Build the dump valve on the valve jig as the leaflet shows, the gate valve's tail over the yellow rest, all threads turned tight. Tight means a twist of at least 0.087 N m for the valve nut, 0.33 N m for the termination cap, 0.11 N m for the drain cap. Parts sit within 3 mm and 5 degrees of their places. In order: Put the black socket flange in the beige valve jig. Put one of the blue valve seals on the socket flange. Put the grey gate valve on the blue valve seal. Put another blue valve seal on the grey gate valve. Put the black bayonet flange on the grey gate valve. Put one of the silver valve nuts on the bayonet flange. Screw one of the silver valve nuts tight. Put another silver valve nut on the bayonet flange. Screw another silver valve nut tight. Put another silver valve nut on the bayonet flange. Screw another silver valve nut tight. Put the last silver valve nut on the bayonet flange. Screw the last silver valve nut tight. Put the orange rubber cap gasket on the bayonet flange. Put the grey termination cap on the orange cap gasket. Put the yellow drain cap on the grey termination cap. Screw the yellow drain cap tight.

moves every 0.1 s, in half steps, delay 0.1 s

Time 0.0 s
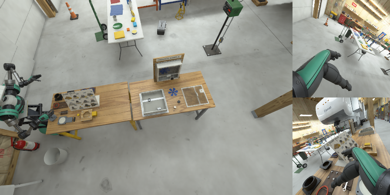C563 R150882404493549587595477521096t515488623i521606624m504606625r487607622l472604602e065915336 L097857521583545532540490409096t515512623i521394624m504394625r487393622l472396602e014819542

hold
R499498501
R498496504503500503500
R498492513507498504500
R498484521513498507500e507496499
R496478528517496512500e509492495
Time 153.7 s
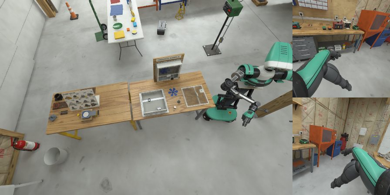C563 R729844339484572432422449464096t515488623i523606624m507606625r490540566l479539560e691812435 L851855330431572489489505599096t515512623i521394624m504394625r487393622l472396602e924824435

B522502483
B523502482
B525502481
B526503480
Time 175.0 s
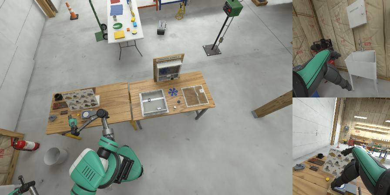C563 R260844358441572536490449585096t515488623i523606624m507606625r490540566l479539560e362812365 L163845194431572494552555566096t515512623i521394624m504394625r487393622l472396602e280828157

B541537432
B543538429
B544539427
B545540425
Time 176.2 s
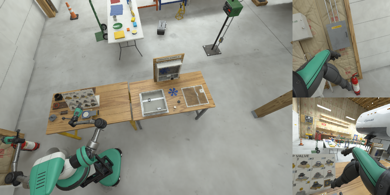C563 R277844397477572565546449573096t515488623i523606624m507606625r490540566l479539560e361812337 L099845330442572539581555519096t515512623i521394624m504394625r487393622l472396602e165828232

B545539426
B543539429
B541537432
B539536434
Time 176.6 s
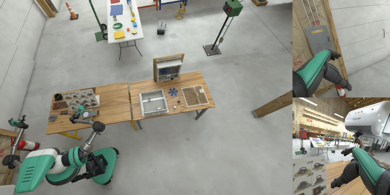C563 R288844406491572569560449562096t515488623i523606624m507606625r490540566l479539560e358812330 L099845377452572550583555502096t515512623i521394624m504394625r487393622l472396602e144828267

B538534437
B535532441
B533530446
B530528450
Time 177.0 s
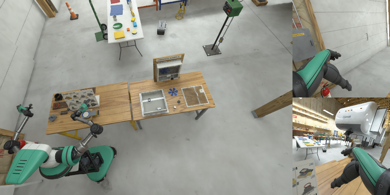C563 R297844411501572569569449552096t515488623i523606624m507606625r490540566l479539560e354812326 L106845411460572557583555489096t515512623i521394624m504394625r487393622l472396602e134828292

B528526454
B524523458
B521520463
B518517469
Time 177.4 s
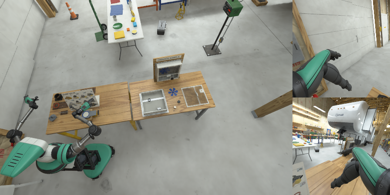C563 R305844415511572568575449542096t515488623i523606624m507606625r490540566l479539560e350812321 L117845442469572562580555477096t515512623i521394624m504394625r487393622l472396602e127828324

B516515474
B512512479
B509509485
B505505491
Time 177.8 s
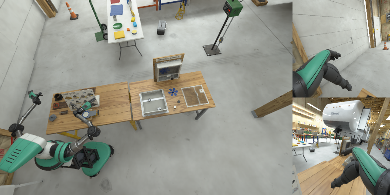C563 R309844416516572567578449537096t515488623i523606624m507606625r490540566l479539560e348812320 L123845455472572564579555472096t515512623i521394624m504394625r487393622l472396602e125828336

hold
hold
hold
hold
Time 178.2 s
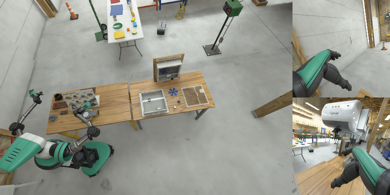C563 R310844415516572567578449536096t515488623i523606624m507606625r490540566l479539560e348812319 L124845456473572564578555471096t515512623i521394624m504394625r487393622l472396602e125828338

hold
hold
hold
hold
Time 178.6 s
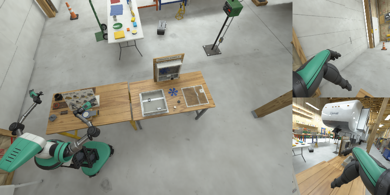C563 R310844416516572567578449536096t515488623i523606624m507606625r490540566l479539560e348812319 L124845456473572564578555471096t515512623i521394624m504394625r487393622l472396602e125828338

hold
R500504500e503518500 L501504499e501512501
R500514500e504546499 L500514500e503532500
R500526500e506566500 L501528501e503548500
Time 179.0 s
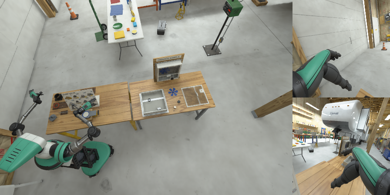C563 R310845415516572567578449536096t515488623i523606624m507606625r490540566l479539560e348816319 L124846455473572564578555471096t515512623i521394624m504394625r487393622l472396602e126831338

R501534501e504574499 L500534503e501558501
R501544501e504584502 L501544501e503568503
R501550501500500500500e503588500 L500548500e501572501
R500558500e501590501 L500554500500500500500e503572500
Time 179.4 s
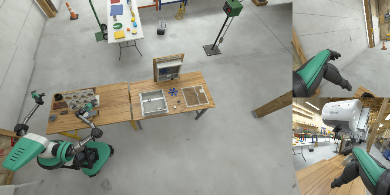C563 R310855416516572567578449536096t515488623i523606624m507606625r490540566l479539560e349833320 L124855456473572564578555471096t515512623i521394624m504394625r487393622l472396602e126844338

R500552500e501580501 L500552500e501566501
R500548500e500572503 L501548501e501562501
R500544500e500568503 L500544500e501560501
R500542500500500500500e500564503 L500542500e500556503
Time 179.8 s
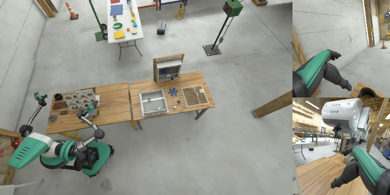C563 R310865416516572567578449536096t515488623i523606624m507606625r490540566l479539560e349846320 L124865456473572564578555471096t515512623i521394624m504394625r487393622l472396602e126854338

R500538500e501560504 L500538500e500552503
R500538500e501558504 L500538500e498552504
R500542500e501562504 L500542500e500554503
R500542500e501562504 L500542500e500554503
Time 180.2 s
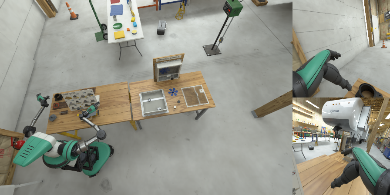C563 R310874416516573567578449536096t515488623i523606624m507606625r490540566l479539560e349862321 L124875456473572564578555471096t515512623i521394624m504394625r487393622l472396602e126869339

R500540500e500560506 L500540500e500552503
R500540500e500558506 L500538500e498552504
R500542500e500562506 L500542500e498554504
R500542500e501564507 L500540500e498556504
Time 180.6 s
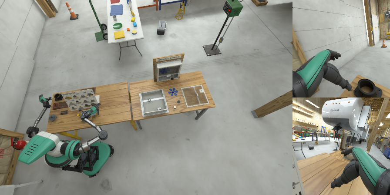C563 R310882416516572567578449536096t515488623i523606624m507606625r490540566l479539560e349871322 L124883456473572564578555471096t515512623i521394624m504394625r487393622l472396602e126877339

R500544500e498568507 L500544500e498560504
R500544500e498570507 L500544500e498560504
R500546500499500499500e498570507 L500546500e501562504
R500542500e498568507 L500540500e500560506
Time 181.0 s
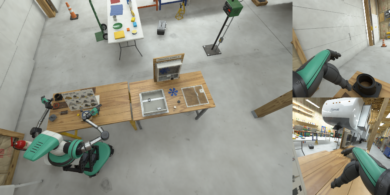C563 R310891416516573567578449536096t515488623i523606624m507606625r490540566l479539560e349885323 L124892456473572564578555471096t515512623i521394624m504394625r487393622l472396602e126889340

R500540500500500500500e497568508 L500540500e500560506
R499540499e497570508 L500538500e500560506
R500542500e494576508 L501542499e503566506
R499538499e493580510 L501538499e504568507
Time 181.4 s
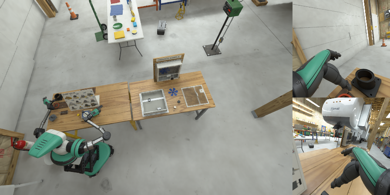C563 R310900416516573567578450537096t515488623i523606624m507606625r490540566l479539560e349900325 L124900456473572564578555471096t515512623i521394624m504394625r487393622l472396602e126902341

R500530497e490580512 L499530499e505568509
R500520497e488570514 L499520499e507560510
Re486554508 Le513546507
R501500499503500500500 L500498497
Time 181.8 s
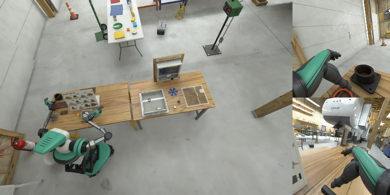C563 R310906415516573567578450537096t515488623i523606624m507606625r490540566l479539560e347916327 L124906456473572564578555471096t515512623i521394624m504394625r487393622l472396602e127916343

Re492512497
hold
L500504500500500500500
L500504503
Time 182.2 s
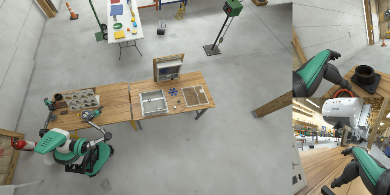C563 R310905415516572568578449536096t515488623i523606624m507606625r490540566l479539560e345920327 L124905455473572564578555472096t515512623i521394624m504394625r487393622l472396602e128918343

hold
hold
hold
Li501500500r500511501l500502501
Li502500500m501500500r500542494l502524507
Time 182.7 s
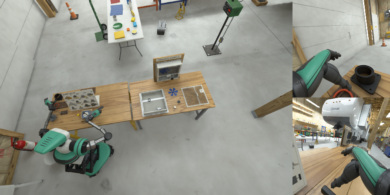C563 R310905415516572568578449536096t515488623i523606624m507606625r490540566l479539560e345920327 L124906456473572564578555472096t515512623i521394624m504394625r488393622l472396602e128918343

Lm502500500r502564467l506554496
Li502500500r503553447l507562468
Lr502525453l504540454
Lr501504475l502513464
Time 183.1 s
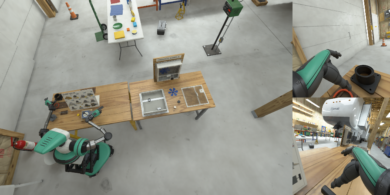C563 R310905415516572568578449536096t515488623i523606624m507606625r490540566l479539560e345920327 L124906456473572564578555472096t515512623i524395624m506394625r490461574l478462578e128918343

hold
Lr500500498
Lr500500498l501500498
hold
Ll500500498
Ll500500498
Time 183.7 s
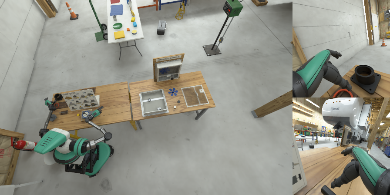C563 R310905415516572568578449536096t515488623i523606624m507606625r490540566l479539560e345920327 L124906456473572564578555472096t515512623i524395624m506394625r490460566l479461561e128918343

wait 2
Ll500500499
L499498499
L492488500499502496500
L480476500499504490500
L460452502496508482500
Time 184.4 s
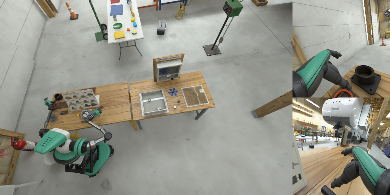C563 R310905415516572568578449536096t515488623i523606624m507606625r490540566l479539560e345920327 L122904456476573564580552470096t515512623i524395624m506394625r490460566l478461560e127917343

L443430504494514473500
L426410512491518464500
L416404522490522457500
L430422539490526454500
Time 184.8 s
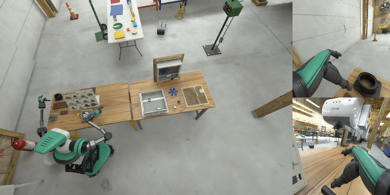C563 R310905415516572568578449536096t515488623i523606624m507606625r490540566l479539560e345920327 L109887458502580560585530458096t515512623i524395624m506394625r490460566l478461560e127907349

L456454555491528456500
L495504568494524464500
R500500500 L528546570496518473500
L552582564498510483500
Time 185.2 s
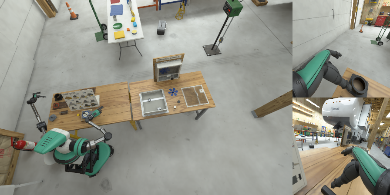C563 R310905415516572568578449536096t515488623i523606624m507606625r490540566l479539560e345920327 L106885469531578554582506443096t515512623i524395624m506394625r490460566l478461560e133896359

L565598551499506490500
L565600540
L560588531500502497500
L545564521
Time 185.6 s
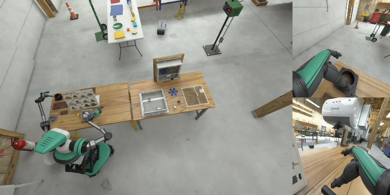C563 R310905415516572567578449536096t515488623i523606624m507606625r490540566l479539560e345920327 L120906480539577551579500439096t515512623i524395624m506394625r490460566l478461560e141903364

L529540511
L514518503
hold
L500500500
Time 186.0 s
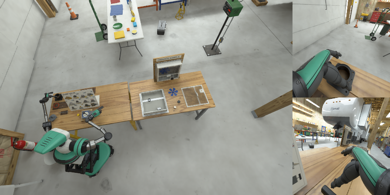C563 R310905415516572568578449536096t515488623i523606624m507606625r490540566l479539560e345920327 L124911481539576551579500439096t515512623i524395624m506394625r490460566l478461560e142906364

hold
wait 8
L500506500
L501514501
L500526503
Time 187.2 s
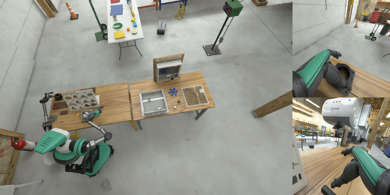C563 R310905415516572568578449536096t515488623i523606624m507606625r490540566l479539560e345920327 L124912481539576551579500439096t515512623i524395624m506394625r490460566l478461560e142906364

L498534504
L500544503
L500546503
L499542501
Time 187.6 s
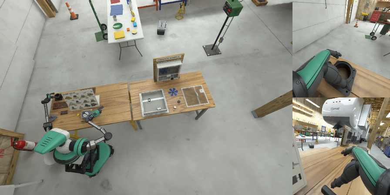C563 R310905415516572568578449536096t515488623i523606624m507606625r490540566l479539560e345920327 L124920482540576551579500439096t515512623i524395624m506394625r490460566l478461560e143909363

L500534500
L501524499
L501514499
L500506500r500499500
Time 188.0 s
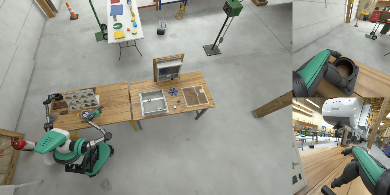C563 R310905415516572568578449536096t515488623i523606624m507606625r490540566l479539560e345920327 L124926482539576551579500439096t515512623i524395624m506394625r490460566l478461560e143912362

hold
hold
Lr500500501
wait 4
L501498501
hold
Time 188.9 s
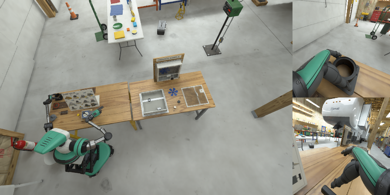C563 R310905415516572568578449536096t515488623i523606624m507606625r490540566l479539560e345920327 L124927482539576551579500439096t515512623i524395624m506394625r490460566l478461560e143912362

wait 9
Lt500496501i500507501m500504500
Lt500491501i500513501m500510500
Lt500489501i500514501m500512500
Lt500487500i500510500m500512500
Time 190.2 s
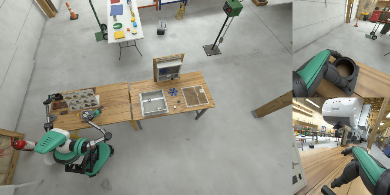C563 R310905415516572568578449536096t515488623i523606624m507606625r490540566l479539560e345920327 L124927483539576551579500439086t515505624i524405625m506402625r490460566l478461560e143912362

Lt500497501i499500500m500499500
Lt500490502i499504501m501500500r500500498l501499498
Lt500483502i499510501m500504500r500500497
Lt500479502i499512501m500508500l501500497
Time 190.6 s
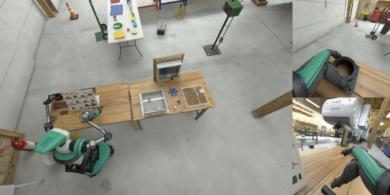C563 R310905415516572568578449536096t515488623i523606624m507606625r490540566l479539560e345920327 L124927483539576551579500439083t515502625i524404625m506405625r490460565l479461558e143912362

Lt501479501i499515501m500509500r500500497l501500497
Lm500509500r500500497
Lr500500497l500500498
Lr500500497l500500498
hold
Lr500499497l500499498
hold
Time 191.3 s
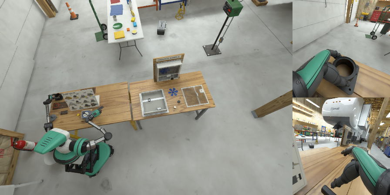C563 R310905415516572568578449536096t515488623i523606624m507606625r490540566l479539560e345920327 L124927483539576551579500439081t515502625i524405625m506406625r490460559l479460554e143912362

hold
Lr500499498l500499498
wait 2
Lr499499499l500499499
hold
L500496497
L500488497
L500472492
